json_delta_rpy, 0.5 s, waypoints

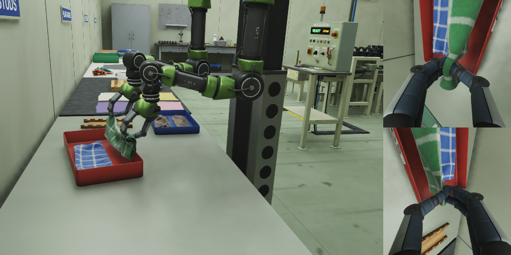R 489 -134 965, 66 0 -75, 75 0 66, 0, tips 0 -9 143, 12 1 145, -12 2 145. L 498 126 949, 62 0 -79, -79 0 -62, 0, tips 0 10 145, 12 -4 147, -12 -7 147. Base. Camera 778 1209 1316, -42 -86 -29, -90 43 4

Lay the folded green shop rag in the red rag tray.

{"right": {"position": {"x": 10.8, "y": -2.2, "z": -38.0}, "rotation": {"roll": -0.2, "pitch": 9.6, "yaw": 0.0}, "thumb": {"thumb_x": 0.0, "thumb_y": 17.4, "thumb_z": -9.1}, "index": {"index_x": 0.0, "index_y": -13.7, "index_z": -7.4}, "middle": {"middle_x": 0.0, "middle_y": -14.2, "middle_z": -7.6}}, "left": {"position": {"x": 4.6, "y": -1.2, "z": -38.2}, "rotation": {"roll": 0.2, "pitch": 8.1, "yaw": 0.0}, "thumb": {"thumb_x": 0.0, "thumb_y": -21.8, "thumb_z": -10.8}, "index": {"index_x": 0.0, "index_y": 19.1, "index_z": -10.2}, "middle": {"middle_x": 0.0, "middle_y": 18.6, "middle_z": -9.4}}}
